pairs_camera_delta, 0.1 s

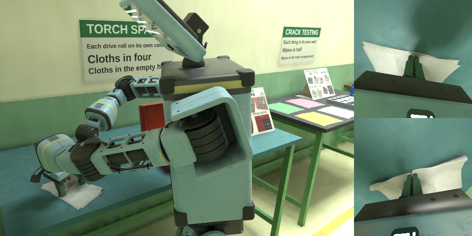R -401 266 1183, -17 97 18, 75 24 -61, 3. L -449 292 1101, 7 89 45, -82 -21 54, 3. Base. Camera 665, 4 -95 -32

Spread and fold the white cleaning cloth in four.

R: position x=+0 y=-6 z=-2 rotation rx=+0.1 ry=+0.2 rz=-0.5 grip=+1 | L: position x=+0 y=-5 z=-3 grip=+1 | base forward=+0 left=+0 turn_left=+0.0
